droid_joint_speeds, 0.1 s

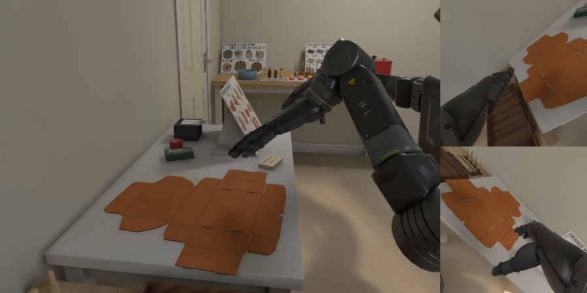R joints 91 59 -57 134 75 -95 59, 401 -197 1031, 0 0 -100, 98 18 0, 96, tips 32 -3 125, 21 109 123, 4 110 125, -13 108 121, -28 104 102. L joints 83 46 -44 118 63 -108 54, 475 213 1054, 0 0 -100, -100 0 0, 28, tips 56 -104 75, 26 -141 101, 5 -153 102, -18 -144 98, -39 -122 87. Torso joints 232. Base. Camera 500 881 1330, 15 -93 -35, -99 -15 -1

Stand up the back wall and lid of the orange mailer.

[0.00, 0.00, 0.00, 0.00, 0.00, 0.00, 0.00, 0.46, -0.026, 0.284, -0.176, 0.014, 0.054, -0.059, 0.000, 0.132, -0.085, -0.016, 0.117, -0.085, -0.041, 0.062, -0.056, 0.00, 0.00, 0.00, 0.00, 0.00, 0.00, 0.00, 0.70, 0.000, 0.000, 0.000, 0.000, 0.000, 0.000, 0.000, 0.000, 0.000, 0.000, 0.000, 0.000, -0.006, -0.003, 0.014, 0.000, 0.000, 0.000, 0.00]
